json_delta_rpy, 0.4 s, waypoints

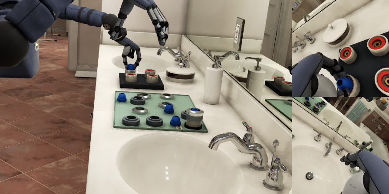R 391 -420 335, 0 0 -100, 98 -20 0, 96, tips 15 -12 123, 21 106 124, 4 106 125, -13 107 122, -28 104 102. L 522 409 72, 0 0 -100, -96 -29 -1, 23, tips 15 -27 124, 24 -64 125, 6 -66 125, -10 -43 56, -22 -42 51. Base. Camera 202 -1426 497, 20 93 -29, 98 -19 8

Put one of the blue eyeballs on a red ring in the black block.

{"right": {"position": {"x": 0.0, "y": -0.1, "z": -0.1}}, "left": {"position": {"x": -0.2, "y": 0.3, "z": -0.7}, "rotation": {"roll": 0.0, "pitch": 0.3, "yaw": -0.2}, "grip": 0.26, "thumb": {"thumb_x": 0.2, "thumb_y": 1.9, "thumb_z": 0.2}, "index": {"index_x": 0.6, "index_y": -1.4, "index_z": 0.4}, "middle": {"middle_x": 0.1, "middle_y": -1.5, "middle_z": 0.0}, "ring": {"ring_x": 0.3, "ring_y": 0.1, "ring_z": 0.1}, "little": {"little_x": 0.7, "little_y": 0.8, "little_z": 0.6}}, "base": {"forward": -0.1, "left": 0.0, "turn_left": 0.0}}
